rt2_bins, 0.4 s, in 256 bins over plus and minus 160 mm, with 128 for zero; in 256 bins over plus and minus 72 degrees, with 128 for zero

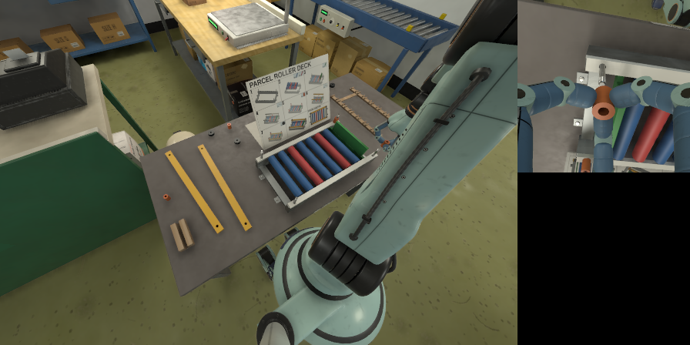R 144 -443 132, 0 0 -100, 36 93 0, 13, tips 0 -16 132, 13 7 131, -12 6 132. Base. Head -31 60. Camera 30 176 645, 43 -26 -87, -51 -86 0

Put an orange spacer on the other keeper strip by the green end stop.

0 130 128 115 128 128 128 255 128 128 128 128 128 128 128 128 128 128 128 128 128 128
